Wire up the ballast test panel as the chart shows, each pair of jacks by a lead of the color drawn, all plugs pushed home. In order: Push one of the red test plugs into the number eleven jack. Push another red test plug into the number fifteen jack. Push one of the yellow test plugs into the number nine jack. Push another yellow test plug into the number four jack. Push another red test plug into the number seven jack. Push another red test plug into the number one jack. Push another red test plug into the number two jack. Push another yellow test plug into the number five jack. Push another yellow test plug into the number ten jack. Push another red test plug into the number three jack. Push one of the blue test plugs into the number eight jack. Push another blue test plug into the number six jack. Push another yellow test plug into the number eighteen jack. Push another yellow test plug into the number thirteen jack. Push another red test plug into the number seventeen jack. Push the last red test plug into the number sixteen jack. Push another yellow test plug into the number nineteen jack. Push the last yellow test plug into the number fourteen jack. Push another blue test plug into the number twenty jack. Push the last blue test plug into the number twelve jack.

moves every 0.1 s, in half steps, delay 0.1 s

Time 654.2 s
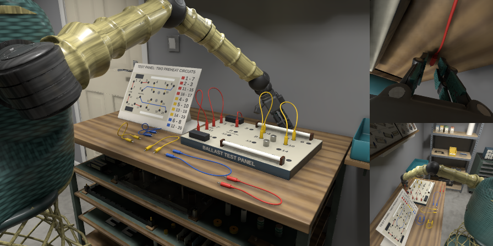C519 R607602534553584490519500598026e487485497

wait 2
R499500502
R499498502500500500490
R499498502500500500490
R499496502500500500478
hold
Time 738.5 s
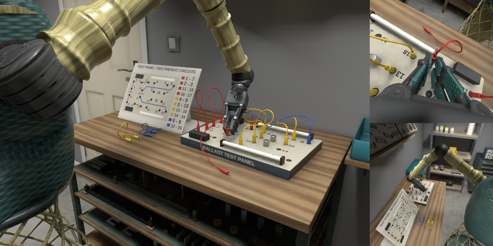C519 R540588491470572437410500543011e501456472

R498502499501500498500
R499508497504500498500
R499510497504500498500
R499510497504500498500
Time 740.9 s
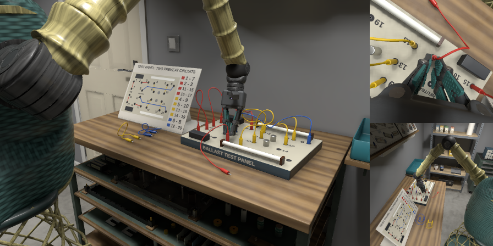C519 R540591493485594469409500542011e499440458

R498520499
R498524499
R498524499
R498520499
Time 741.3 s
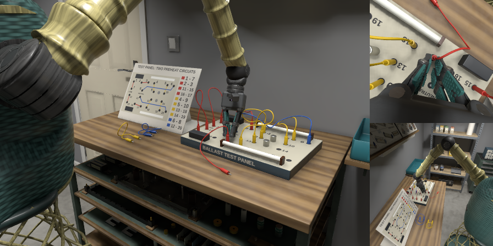C519 R540593493485594468409500542011e500441459

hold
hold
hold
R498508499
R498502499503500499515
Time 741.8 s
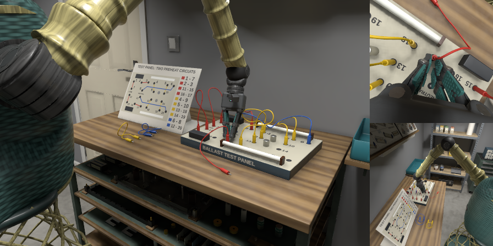C519 R540593493485594468409500542011e500442460

R498500499
hold
hold
hold
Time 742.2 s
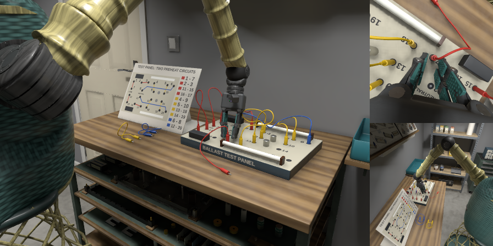C519 R540594492485594469409500542026e500441459

Re520500480
Re540504461
Re548506453
Re549510451
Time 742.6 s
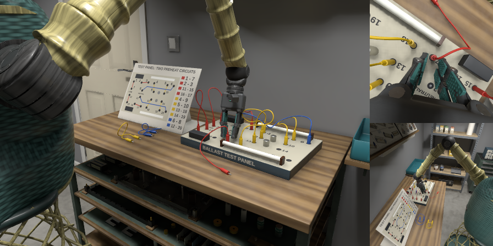C519 R540594492485594469409500542026e504441455

Re549512451
Re551516452
Re552518450
Re550522449
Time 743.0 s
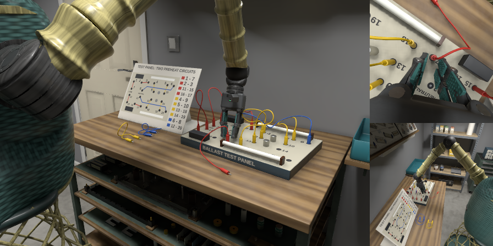C519 R540593492485594469409500542026e515444445

Re549526451
Re547528450
Re547532450
Re546536451
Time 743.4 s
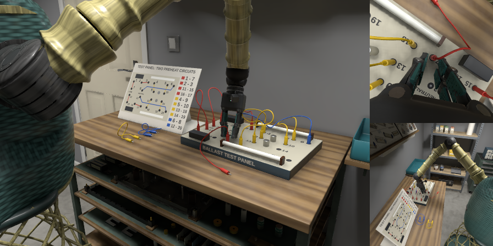C519 R540593492485594469409500542026e525449434

Re546538451
Re545542453
Re544546452
Re542550454
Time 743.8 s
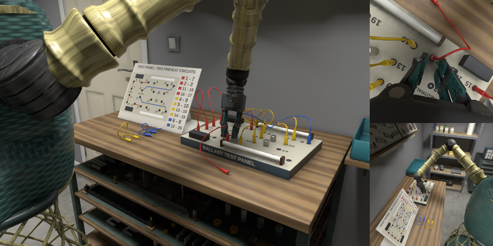C519 R540593492485594469409500542026e535457423

R501490503e528532465
R503468509e507502483
R507438519e492480490
R510408528500502500500e482466491
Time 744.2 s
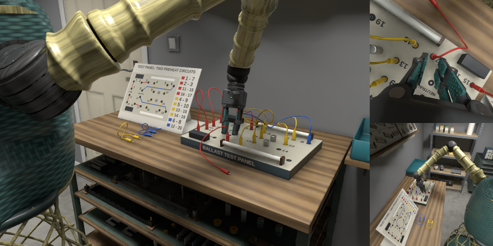C519 R541591493485594469409500542026e541463416

R516394530505514496500e479456477
R520394525513534492500e479450460
R518398509518550488500e477442437
R512404489520562484500e470436418
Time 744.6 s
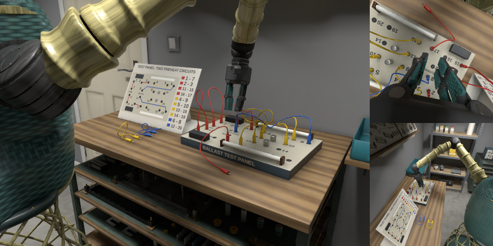C519 R545566499485596478418500558026e537454410

R502424461519566482500e460430404
R491450430517566478500e449426395
R483474412514566475500e438424404
R479492405510566473500e424422426
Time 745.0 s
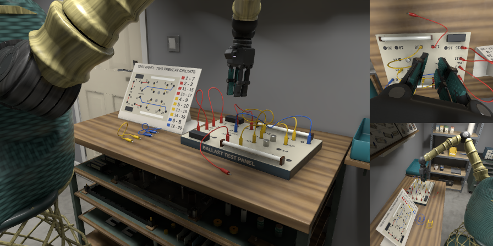C519 R545552489495600497455500590026e528438390

R477508408506566473500e410416465
R475520411502566472500e396410508
R476530420499564473500e393414554
R479536431495558475500e398428589
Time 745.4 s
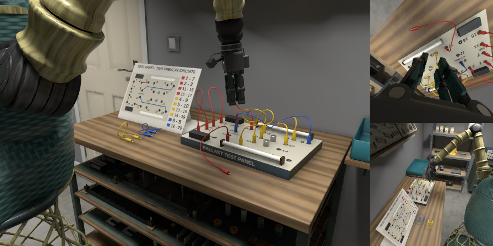C519 R540555469515599500504499600026e509420381

R480538439494554477500e404444616
R482540447491552477500e408462636
R481542449490552479500e414482649
R480546451487554480500e424502659
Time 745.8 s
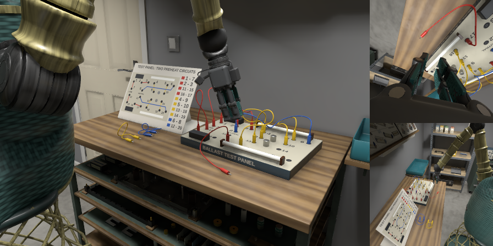C519 R536564455529595486544500590026e488408404

R478552450484558480500e439524666
R481556459482556483500
R486558474483550486500
R492550487488538490500
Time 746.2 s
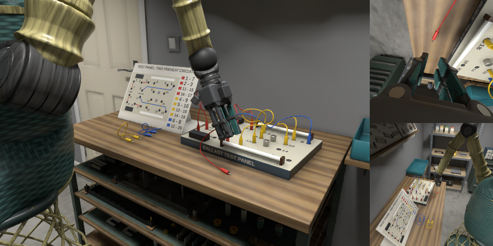C519 R532575445531588463576500564026e475412437

R496538495492524495500
R497524498495512497500e514526530
Re507510512
R499500502500502500500
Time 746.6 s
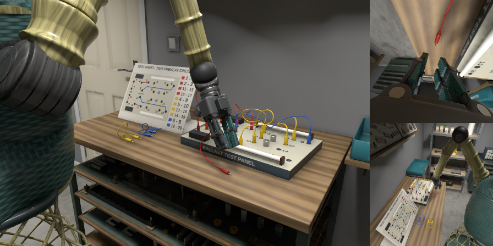C519 R531583444528584453586500551026e476421453

R499498502
hold
hold
hold
R498514503497496498500
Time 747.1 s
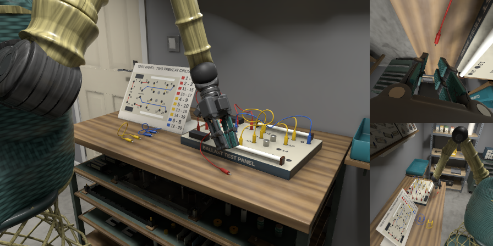C519 R531583444528584453586500551026e477421453

R498532506492494497500
R496546509491494496500
R495554511492494495500e483558580
R496552507494494494500e487556571
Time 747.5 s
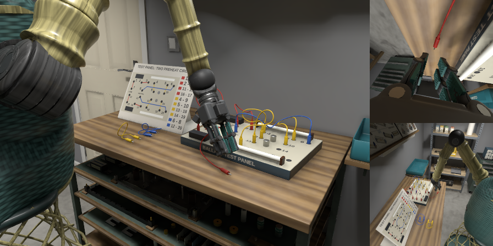C519 R531589445531581450585501553026e475428463

R497546505497496498500e490550556
R497538501498498499500e494540542
R499530502
R500518500
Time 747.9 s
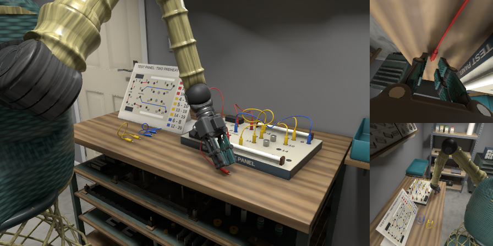C519 R530599446534579448583501556026e473439476

R500512500
hold
hold
hold
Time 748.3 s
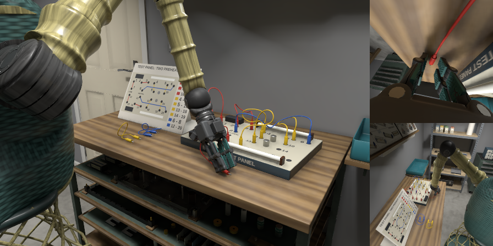C519 R530602446534578448583500556026e473442479

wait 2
R500502500
R501498498500500500490
R501498498500500500490
R501498498500500500475
hold
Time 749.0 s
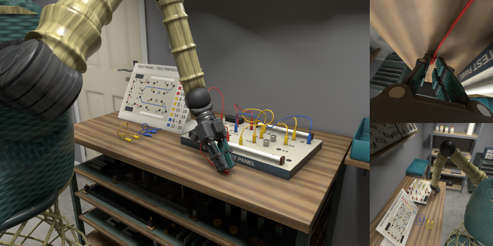C519 R530602446534578448583500556013e473442479

hold
hold
R499498502
R499486502
R498468499502498501500
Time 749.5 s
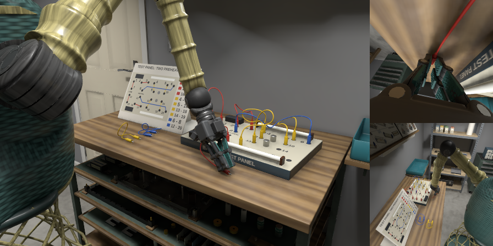C519 R530601446534578448583500556011e473441478

R499440497508492505500e501432433
R502420497516484513500e505402391
R506412499523474520500e505390357
R507412507528466526500e515394328
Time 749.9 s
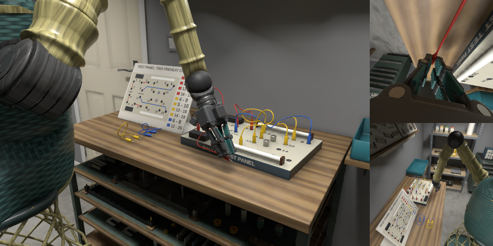C519 R530587446533585459577501563011e472428465

R507420519529466529500e537412309
R506434530525468528500e557442308
R507444540521468530500e569472318
R505452551520468532500e580496339
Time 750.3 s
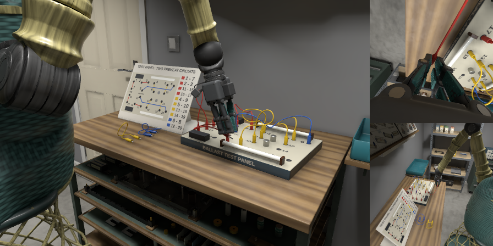C519 R532571451522596484559500581011e478409426

R504456563519466534500e583516363
R504458574518464538500e589536394
R503462586517462543500e596552424
R501470597515460546500e613572452
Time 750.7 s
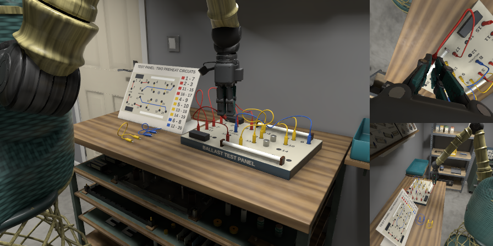C519 R532561465498600500536501593011e495411397

R500478603512458547500
R500492605509460549500e607594530
R498508604504460548500e575582593
R494538592500460548500e556580633
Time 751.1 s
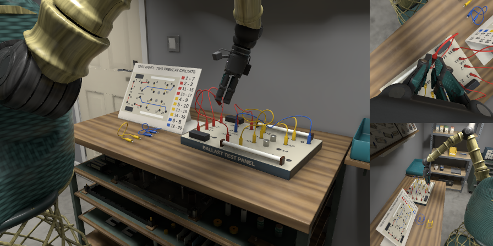C519 R533557487464593501505501600011e517428394

R492570574498460547500e545590649
R495592547496466543500e547604629
R496602524494472534500
R497594508495482523500
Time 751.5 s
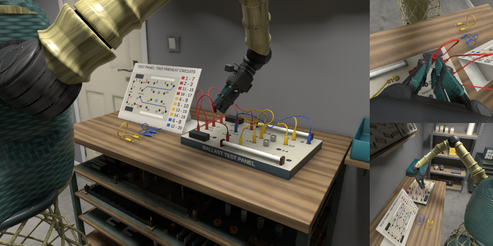C519 R532572500438577485477500597011e528446422

R496576502498492511500
R496552502
R497534501
R498518499
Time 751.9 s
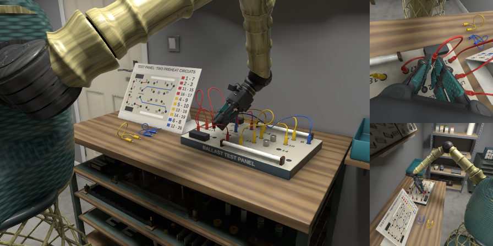C519 R532587501433572480471500596011e534462432

hold
hold
hold
R500500500
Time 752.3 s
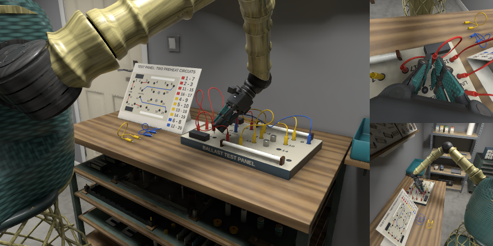C519 R532588501433572480471500596011e535463433

hold
hold
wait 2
R499502502501498498500
R500508500501498496500
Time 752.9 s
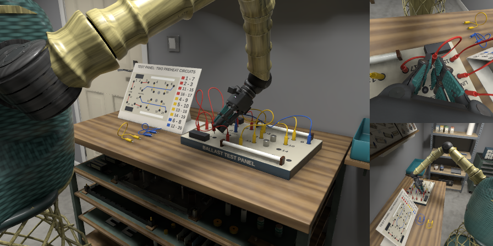C519 R532588501433572480471500596011e535463433

R498510499501500496500
R498510499501500496500
R498510499502500497500
R499510502
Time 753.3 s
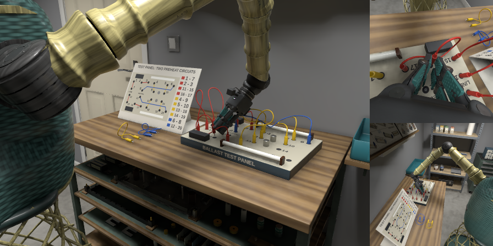C519 R532590501436574480471500596011e534462434

R500510500
R500508500
R498506499
R498506499
